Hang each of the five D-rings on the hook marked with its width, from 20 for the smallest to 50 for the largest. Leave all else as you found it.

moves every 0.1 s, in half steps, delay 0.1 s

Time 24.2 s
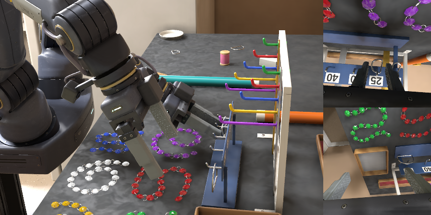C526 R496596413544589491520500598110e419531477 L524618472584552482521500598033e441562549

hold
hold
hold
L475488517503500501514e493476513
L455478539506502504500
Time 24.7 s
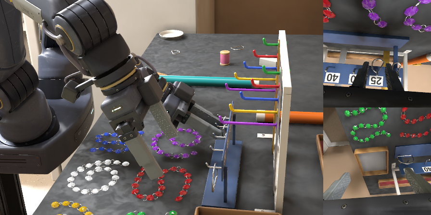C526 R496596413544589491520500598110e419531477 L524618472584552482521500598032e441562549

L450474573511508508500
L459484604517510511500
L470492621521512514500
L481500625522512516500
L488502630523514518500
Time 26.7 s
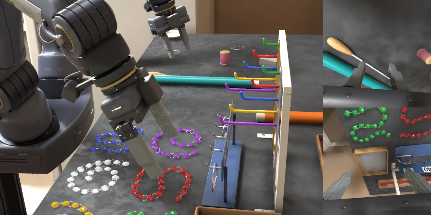C526 R496596413544589491520500598110e419531477 L507618594528596494584478549046e433524639

L490506624510524520500
L490508624509522518500
L491514626507522519500
L491520619506522517500
L493528587505516513500
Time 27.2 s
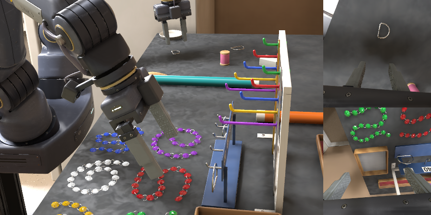C526 R496596413544589491520500598110e419531477 L504620629509600497596492527046e431526645

L494532550504510507500
L498520523502506504500
hold
L498500501
hold
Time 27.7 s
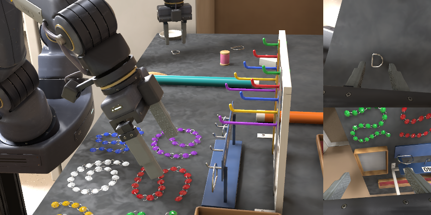C526 R496596413544589491520500598110e419531477 L504626645500600499599501516046e436528646

L498500501
L500510500502498499500
L500522500
L500528500500498500500
L498530501
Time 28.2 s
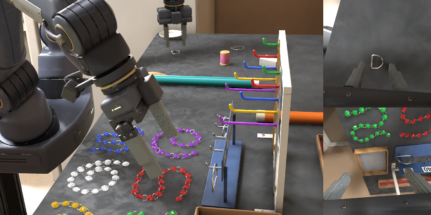C526 R496596413544589491520500598110e419531477 L504629645500600500599500517046e438528646

L498524501
L497516499
L497508499
L498502501
hold
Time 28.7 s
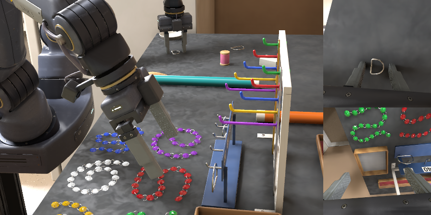C526 R496596413544589491520500598110e419531477 L504634645500600500598500517046e441529646

hold
L498502501500500500476
hold
hold
hold
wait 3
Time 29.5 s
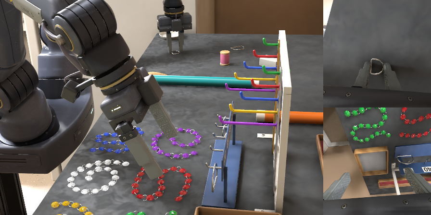C526 R496596413544589491520500598110e419531477 L503634645500600500598500517027e440529646

L501502502500500500493
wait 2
L499476489
L499450471
L496444435499500498500
L494450402499498498500
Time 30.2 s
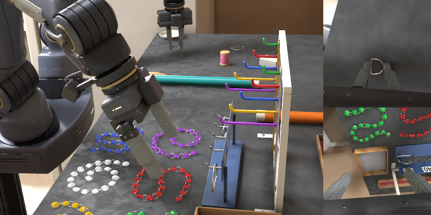C526 R496596413544589491520500598110e419531477 L504629642500600500598500517026e438528646

L495466386496494493500
L494480379494488488500
L493486378490484485500
L493488378489482483500
L493490378488480481500
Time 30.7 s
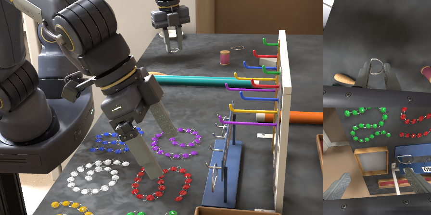C526 R496596413544589491520500598110e419531477 L502621608510599496596491527026e434525641

L493490378486480482500
L493490378485480483500
L494490375484478481500
L494490379484480481500
L493488378483480480500
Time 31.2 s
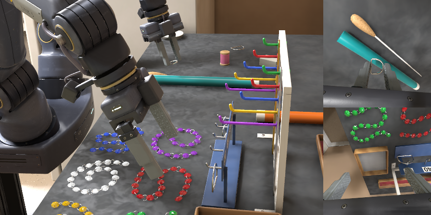C526 R496596413544589491520500598110e419531477 L501618573529595487586480547026e437524633

L494488379481478481500
L492488376479478481500
L492490376477480482500
L493488378477480482500
L494488379477480482500
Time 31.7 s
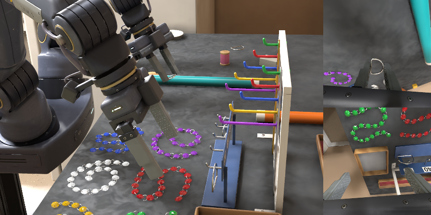C526 R496596413544589491520500598110e419531477 L499616542546587480573477565026e440524613

L495488381477482482500
L494490379478482484500
L495488381477482485500
L495488381477484485500
L497488380477486485500
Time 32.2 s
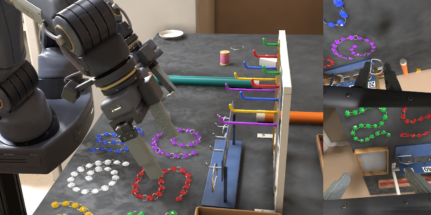C526 R496596413544589491520500598110e419531477 L498613504564572472555483582026e434528585

L504490381477486485500
L513492381475488486500
L531498390477490487500
L549504403478490489500
L559510436482492491500
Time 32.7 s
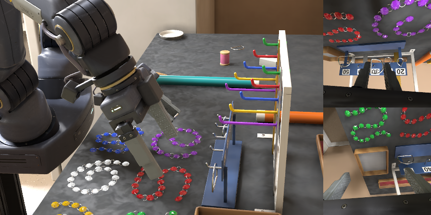C526 R496596413544589491520500598110e419531477 L501612471575557467544495590026e429544559

L553510468487494493500
L531502491
hold
L503498505
hold
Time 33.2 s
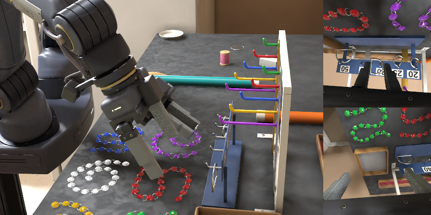C526 R496596413544589491520500598110e419531477 L510614464579551465540500592026e433555551

hold
L500498504
L500498504
L503496505
hold
L499498503
hold
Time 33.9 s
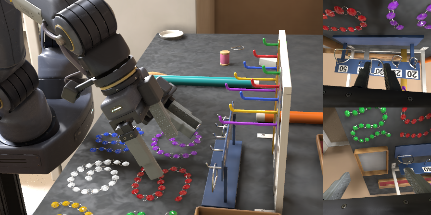C526 R496596413544589491520500598110e419531477 L511614465579551466540500592026e433555551

hold
L513502498
L527506495
L533508494
L529508496
L524508499
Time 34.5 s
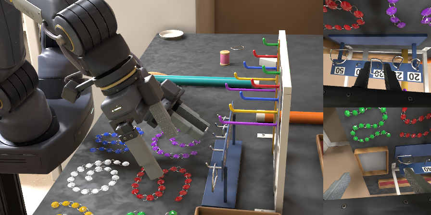C526 R496596413544589491520500598110e419531477 L516615463579551466540500592026e437558550

L518510500
L513512500
L510514502
L505510502
hold
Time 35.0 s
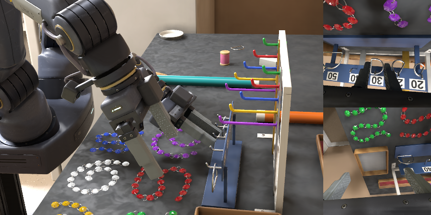C526 R496596413544589491520500598110e419531477 L521618462579551466540500592026e441562549

hold
L496500502500500500510
L496500502500500500509
hold
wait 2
L499496503
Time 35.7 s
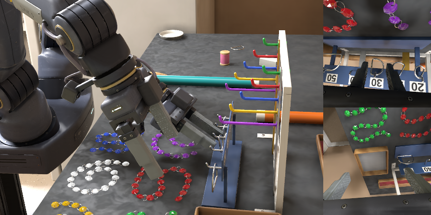C526 R496596413544589491520500598110e419531477 L521620462579551466540500592035e441563548

hold
hold
hold
hold
hold
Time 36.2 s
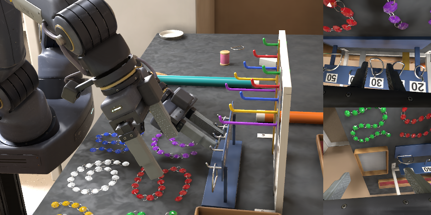C526 R496596413544589491520500598110e419531477 L522619462579551466540500592035e441563548

L496496502
hold
L496498502
hold
hold
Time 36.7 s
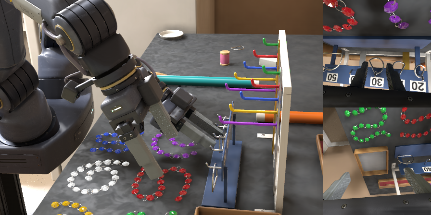C526 R496596413544589491520500598110e419531477 L521619462579551466540500592035e441563548

hold
L474484511499500503517
L449470528498498505500
L443462561498496510500
L453464592497494517500
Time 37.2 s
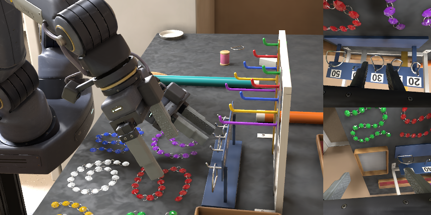C526 R496596413544589491520500598110e419531477 L516616465578553466540501592035e437557551

L477474613498492521500
L502486623498490521500
L523494628498488523500
L532498628498488523500
L535500626498488526500e552464597
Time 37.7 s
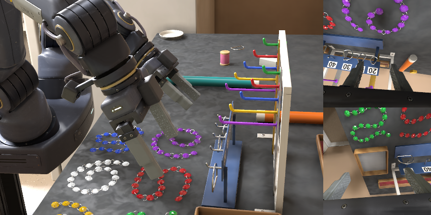C526 R496596413544589491520500598110e419531477 L511610491571563469533510594052e436535572

L534500624498488526500e554474601
L535500621498488523500
L534500622498486523500
L534500624499486525500
L534500622501486524500
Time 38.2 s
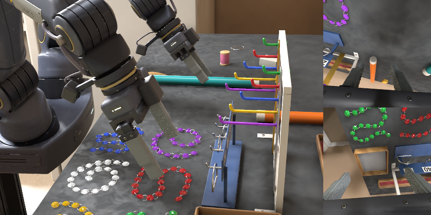C526 R496596413544589491520500598110e419531477 L522611528556579475517518597052e447528599

L534500622501484524500
L534498622501484524500
L536498623501484524500
L534500619503484523500
L534500624503484523500
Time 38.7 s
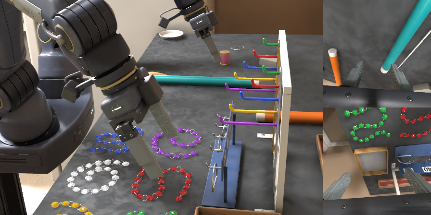C526 R496596413544589491520500598110e419531477 L532611561539590483498519598052e453529619

L534500624503484523500
L534500624505484522500
L533500622506484520500
L533500622506484520500
L533500620506484520500
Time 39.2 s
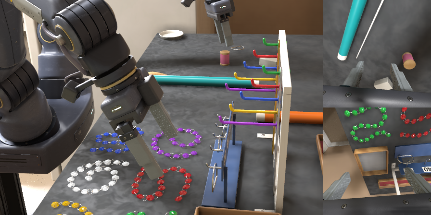C526 R496596413544589491520500598110e419531477 L542611595521597491480514597052e459534628

L534502624507484519500
L534502622506484517500
L534506624506486515500
L533516618506488512500
L531536608505492509500
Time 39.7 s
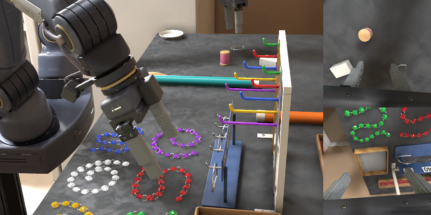C526 R496596413544589491520500598110e419531477 L552612629505600498464504593052e471545634

L525556597503496505500
L515560564
L507550528
L501528506
hold
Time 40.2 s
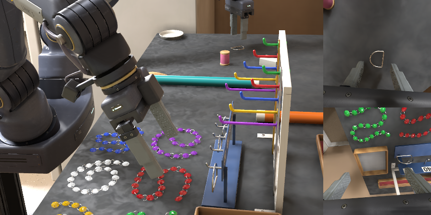C526 R496596413544589491520500598110e419531477 L558625649500600500461500592052e481559639

hold
hold
hold
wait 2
L499500498
hold
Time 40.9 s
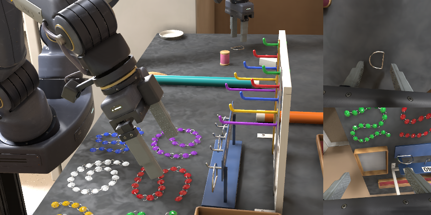C526 R496596413544589491520500598110e419531477 L558626649500600500461500592052e481559639

hold
hold
L496510497
L495522496
L496528497
L497528499
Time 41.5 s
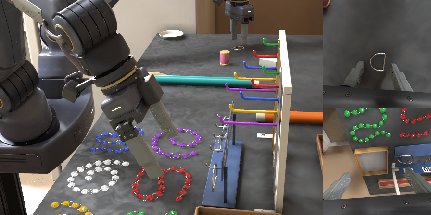C526 R496596413544589491520500598110e419531477 L558629648500600500461500592052e481559639

L498524501
L498516501
L498508501
L497502499
hold
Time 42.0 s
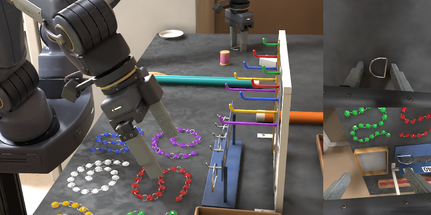C526 R496596413544589491520500598110e419531477 L558634648500600500461500592052e481560640

hold
L498502501500500500476
hold
hold
hold
hold
hold
L498502501500500500493
hold
L498502501500500500504
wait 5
L497472495499502498500
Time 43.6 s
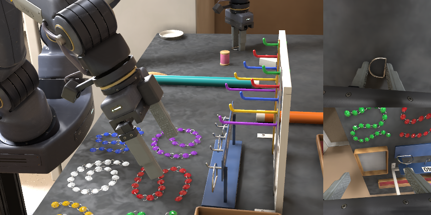C526 R496596413544589491520500598110e419531477 L558634648500600500461500592034e481560640

L494440483498504496500
L483418455494508492500
L474418423492514488500e453436492
L469438399492516488500e450438490
L465464383491516487500
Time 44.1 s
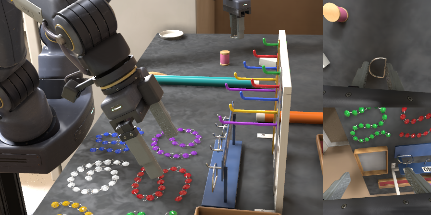C526 R496596413544589491520500598110e419531477 L556621641505600497465504594034e474550638

L463482375492518484500
L462492373492518484500
L461496376492518484500
L461498376491518482500
L461498376491520482500
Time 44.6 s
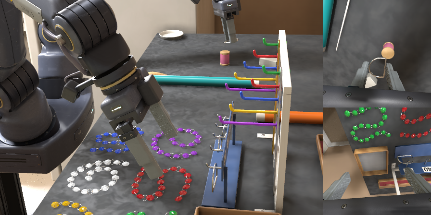C526 R496596413544589491520500598110e419531477 L546615605519597487484516597034e462536633

L462498378493520481500
L463496380493518481500
L461496376494518479500
L463498375494520479500
L463498375494520479500
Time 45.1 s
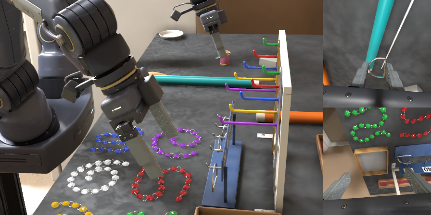C526 R496596413544589491520500598110e419531477 L535614570533591476505523597034e456531626

L462498378495518478500
L462496378495518478500
L462498378497516477500
L463498380497516477500
L462496378497516477500
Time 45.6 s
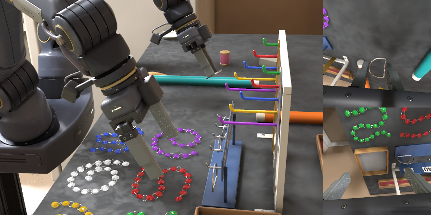C526 R496596413544589491520500598110e419531477 L525614535546582466527523593034e453529608

L463496380497516477500
L461498381497514477500e461516403
L463496380499514476500e455524399
L462496378499514476500e450532398
L461496376499512476500e449540400
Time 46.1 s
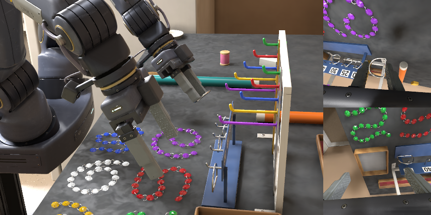C526 R496596413544589491520500598110e419531477 L515614501557570457545516588034e443533582

L465498379499510476500
L467498380500510478500
R499498503 L471498378501510479500
L481500384501508479500
L498504409501506484500
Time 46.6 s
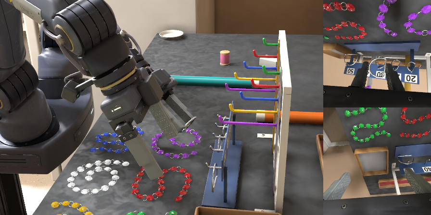C526 R496596413544589491520500598110e419531477 L506614469565558452556506583034e432547557

L513506442499504489500
L514502475
hold
L502498504
hold
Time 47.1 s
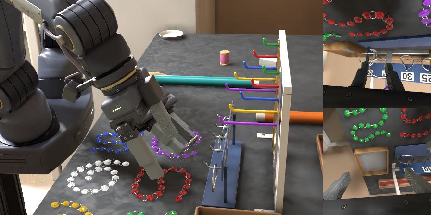C526 R496596413544589491520500598110e419531477 L507615451569551449560500580034e433559548

L504500503
L516502501
L530504501
L535506498
L529508496
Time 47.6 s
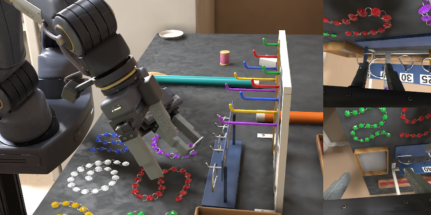C526 R496596413544589491520500598110e419531477 L510616451569552449559500580034e437561548

L523508497
L518508500
L515512503
L511514503499502498500
L505510504
